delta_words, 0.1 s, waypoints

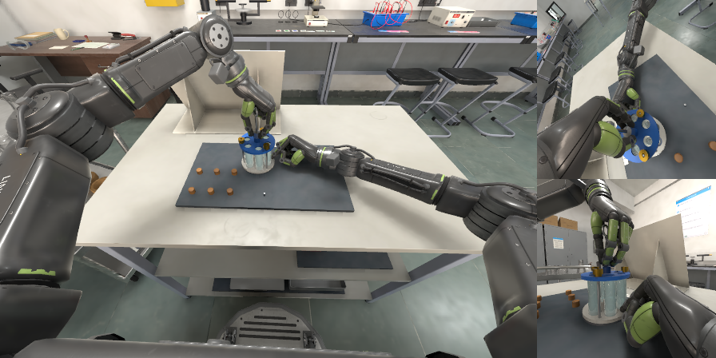R 17 399 450, -83 56 1, -36 -55 75, 0, tips 21 44 81, 17 51 125, 6 43 74, -10 41 66, -22 39 60. L -33 299 441, -14 99 -1, -99 -14 -8, 11, tips 16 -33 124, 24 -58 126, 6 -60 126, -10 -42 56, -22 -41 51. Base. Head 2 48. Camera 1274, 0 74 67, 100 0 0

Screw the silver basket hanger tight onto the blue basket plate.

R right 1 down 7 tipright 1 open 1t500500500i499500499m500500500r500499501l500500501 L left 1 away 1 tipnear 1 cw 20 open 4t500503500i499497500m500497500r500501500l500500500 B500500500 E497499
